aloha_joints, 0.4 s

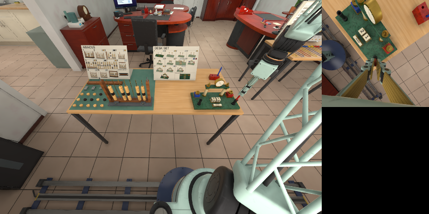R joints 33 30 112 3 38 -82, 616 -367 911, 3 3 -100, 72 -69 0, 9. Torso joints 24. Base. Camera 55 211 1447, 62 1 -79, 1 -100 0
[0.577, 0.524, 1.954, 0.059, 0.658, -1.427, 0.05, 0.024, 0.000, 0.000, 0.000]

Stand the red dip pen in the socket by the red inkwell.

[0.578, 0.525, 1.957, 0.059, 0.655, -1.429, 0.00, 0.024, 0.000, 0.000, 0.000]
